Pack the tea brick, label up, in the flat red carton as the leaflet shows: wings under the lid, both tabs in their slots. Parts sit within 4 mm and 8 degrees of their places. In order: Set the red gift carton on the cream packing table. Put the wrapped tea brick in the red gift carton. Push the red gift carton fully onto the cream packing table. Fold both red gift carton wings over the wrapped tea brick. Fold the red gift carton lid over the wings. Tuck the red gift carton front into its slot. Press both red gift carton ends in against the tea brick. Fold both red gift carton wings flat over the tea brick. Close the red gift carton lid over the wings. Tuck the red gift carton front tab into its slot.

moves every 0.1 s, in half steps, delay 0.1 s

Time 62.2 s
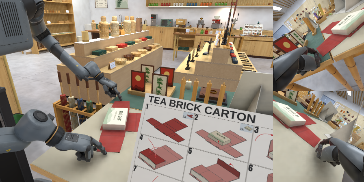C524 R458618366515599507598484511000t535577594i530611620m506540565r487538560e382538291 L464618488515599492404516521000t535422594i530389621m506460565r487462559e361527511

R500506519i500498501 L498506480
R500504521 L499504477i500502500
R498504521 Li500503501
R498500520i500499500 L500498479
R498488520 L498486480
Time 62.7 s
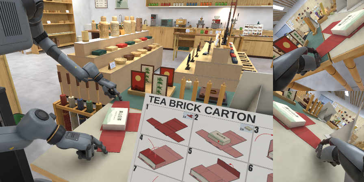C524 R458618368517598506598483507000t535577594i529609621m506540565r487538560e383540293 L464618486516598492403517518000t535422594i530389620m506460565r487462559e358529508

R498472521 L500474481i500502501
R495460525i500502499 L500462479i500499500
R494454529 L499456475
R496456535i501505499e522486495 L496456468i500496499
R498460540e527488500 L499460463i500495499
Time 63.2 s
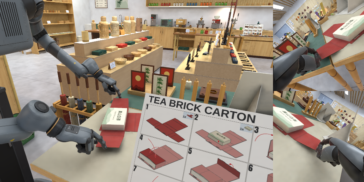C524 R458609369516598506598483506000t535577594i529607621m506540565r487538560e384537291 L464609484515599493403516517000t535422594i529394622m506460565r487462559e356524511

R499468542 L500468460i501495498
R501474537499488504500i500504498 L502476466
R503484503499484504500 L506486500499516503500i500496498
R505498463501478504500 L512498538499522503500
R510528438504472499500i500499500 L514530558496528499500i500499500
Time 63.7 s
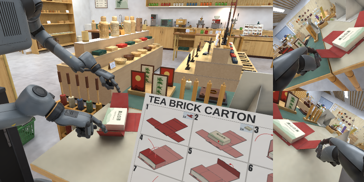C524 R458601373517598508598482513000t535577594i530612619m506540565r487538560e385533288 L464601481516598490404518523000t535422594i530388620m506460565r487462559e359515516

R507560435506468494500i500498501 L509562562494532495500i500502501
R505576455508466491500 L508574544494532494500
R506576479506468492500e472532517 L509572522494530494500
R504550492503480497500e484526516 L509546508494520495500
R501520497e494512506
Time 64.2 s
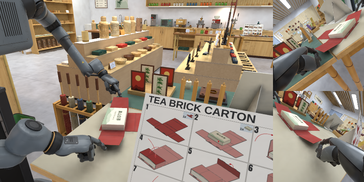C524 R460617362519597517589476538000t535577594i530611620m506540565r487538560e377535287 L467617492517597481415524547000t535422594i530390621m506460565r487462559e379514522

R498502501502500499500e498502501 L497502499
Re498500501
hold
R503500501500498500500 L501500497500502500500
R506498505503486497500 L500500492497510497500
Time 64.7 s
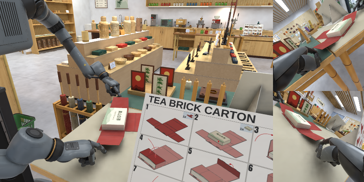C524 R460618362519597518589475539000t535577594i530611620m506540565r487538560e377535287 L467618492517596480416525548000t535422594i530390621m506460565r487462559e380514522

R509496508506474492500 L498496488496522495500e520498502
R510488512506470492500 L502486485496528493500e533488506
R511478515506468492500 L509478481493530492500e544484507
R517480526508468491500 L514482472491532492500e545494503
R518490536508470491500 L515492462492532494500
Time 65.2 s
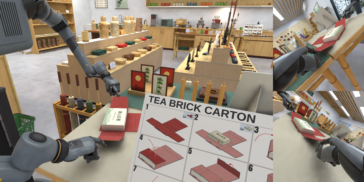C524 R463615365519594527574468559000t535577594i530610620m506540565r487538560e374540291 L468614488518594472431532565000t535422594i529390621m506460565r487462559e389512523

R519510548506470492500 L512512450494532494500
R518530551506472492500i500499500 L510532444494528494500
R513536546505478494500 L510538453494520495500
R508530537503486497500i500501500 L508530464497514497500
R505518528501494497500 L502518474497508499500
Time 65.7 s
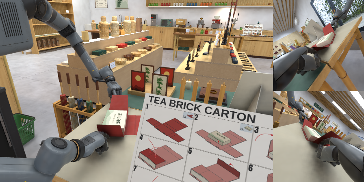C524 R467620378517591537556460573000t535577594i529608621m506540565r487538560e380549303 L471620475515591462450540577000t535422594i530390621m506460565r487462559e398522518

R501508523 L499506477
R500498521500500500500 L498500480
R500494521i500501499 L497496478t500501501
R500490521 L500490479
R500484521i500502499 L500484479
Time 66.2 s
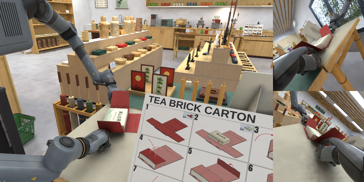C524 R467621384517591538554459573000t535577594i529609621m506540565r487538560e382550305 L471621469514591461452541578000t535423594i529391621m506460565r487462559e398523518

R500484521i500503499 L499482477
R500486521 L500486479
R502488518 L500490481
R500492515 L500494485i500498499
R501496510i500504498 L499496490
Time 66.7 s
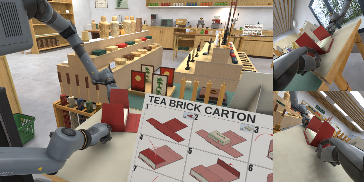C524 R468618389517591537554459574000t535577594i529608621m506540565r487538560e385549304 L471617463514591461452541578000t535423595i529392621m506460565r487462559e398521519

Li500497499
Ri501506498
Li500496498
hold
Ri501505498
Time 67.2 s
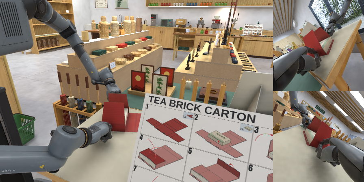C524 R468617390517591537554459573000t535577594i529609621m506540565r487538560e385549305 L471617463514591461452541578000t535423595i529391621m506460565r487462559e397521519

L500500500i500497499
Li500496499
hold
R489480504 L495480497502500499500i500497499
R473452507500502500500 L488450495504498501500
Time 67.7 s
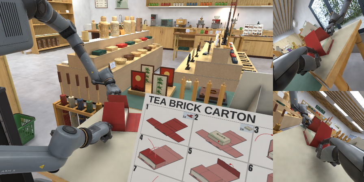C524 R468617390517591537554459573000t535577594i530610621m506540565r487538560e385548303 L471617463514591461452540578000t535423595i530390620m506460565r487462559e397519520

R468440512 L479434486508494504500
R472446519499498498500 L473436475510488505500
R486466521499494496500i500499500 L477458465510484505500
R498492521499494496500 L485490461508484506500i500500501
R506506519499494496500i500498501 L491512465508484506500i500501501
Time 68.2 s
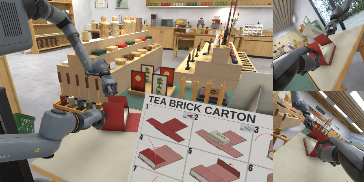C524 R462605395519591537552459574000t535577594i530613619m506540565r487538560e389541296 L465603457513594470443532576000t535423595i530388620m506460565r487462559e389509524

R507512515499494496500 L493520471510484505500
R506512511501492496500 L491520480510484505500i500499499
R504514511501492496500i500498501 L489518485511482507500
R506518511499492496500 L491512492511482507500i500500499
R507520508499490496500i500497501 L492502496508484506500i500503501
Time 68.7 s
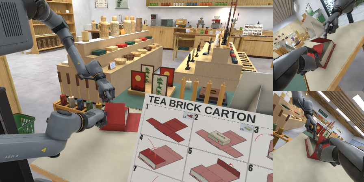C524 R463608399520590538546457578000t535577594i530612620m506540565r487538560e389545302 L463608451511597481430522568000t535423595i530387619m506460565r487462559e383517521

R506522505499490496500 L493498498508484506500i500504501
R505520503501492496500 L493496498511484507500
R504518499i500497501 L505482494511480509500i500503502
R504514499499498498500 L521462493512474511500i500503502
R501512497e497506509 L546444498514472510500
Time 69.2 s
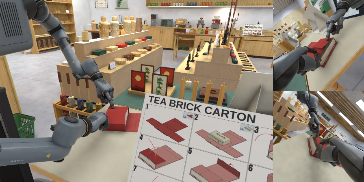C524 R465613400520589540539455581000t535577594i530611620m506540565r487538560e388550307 L462605450507599491417511555000t535423595i530390621m506460565r487462559e381518520

R502508499498500501500i500496502e497504505 L569434507514470510500i500500499
Re501500502 L557448509511478509500i500499499
R500502500 L526476504
L504494501
hold
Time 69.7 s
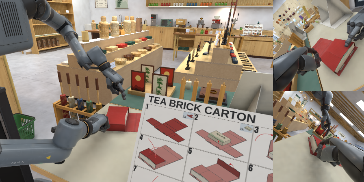C524 R465614399520589540538455581000t535577594i530612620m506540565r487538560e387550308 L474594452500600501408500540000t535423595i529390620m506460565r487462559e391515522

L500500500
Lt500502503m500500501
Lt499517517i500501501m500501514r500502506
Lt493542529i500504503m500487543r501500531
Ri500495502 Lt487577524m500453555r499474556
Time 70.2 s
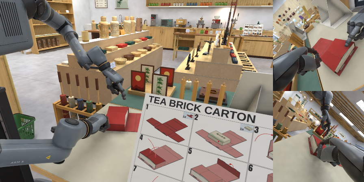C524 R465614399520589540538455581000t535577594i530611620m506540565r487538560e387550308 L473594452501600501408500540000t535432606i529391621m506461574r487464564e391516522

Lt485571510i500504502m500442541r495438553
Lt488544500i500501501m500454516r495437529
Ri500495501 Lt493520496m500478501r496457504
Lt497508498m500486500r498482498
Ri500494501 Lm500491500r499492498
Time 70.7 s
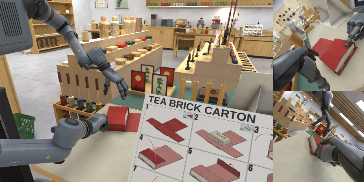C524 R465614399520589540538455581000t535577594i530611620m506540565r487538560e387550308 L473594452501600501408500540096t517510623i529394623m506400625r483398622e391516522

hold
Ri499494502
Ri499493502
hold
Ri499493503 L504500499t500492502i499507502m500503500r500503500
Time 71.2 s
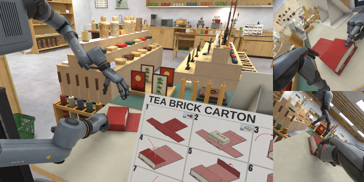C524 R465614400520589540538455581000t535577594i529609620m506540565r487538560e387550308 L473594452501600501408500540096t517513622i529394623m506393625r482393621e391516522

L523498486501498502500t500486502i499512502m500508500r501508500
L545496471502498506500t500484501i499514501m500511500r501512500
Ri500496502 L563494461503498510500t500488500i499510500m500511500r501512500
L572494454503496510500t500490499i499508499m500511499r501512500
L573492452505496509500t500488500i499509500m500511500r501512500
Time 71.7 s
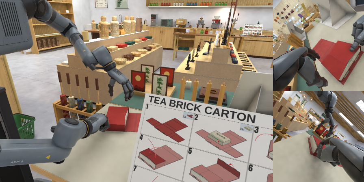C524 R465614399520589540538455581000t535577594i529610621m506540565r487538560e387550308 L484593445496600502408495538070t517495624i527410625m506406625r483407621e405523516

L573490452505498509500t500487500i499510500m500512500r501512500
L573492454503498510500t500495500i499511500m500512500r501512500
L575494453503498510500t500498500i499506500m500512500r500505500
L575494453503496510500t500498500i499505500m500505500r500505500
Ri500496501 L575496453503496510500m500504500r500503500
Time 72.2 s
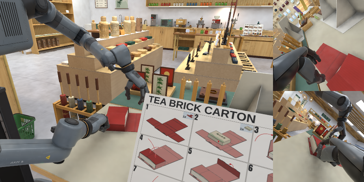C524 R465614399520589540538455581000t535577594i530610621m506540565r487538560e387550308 L504591432486599505408485535043t517483624i526424625m506425625r485423621e427531501

L576500455505498509500t500497500r500503500
Ri500495501 L574502456504498507500t500494499i500505499m500503499
L573510460504498505500t500499500i500501500m500501500
L573524465502498506500
L567540473501498504500t500501500i500498500m500499500
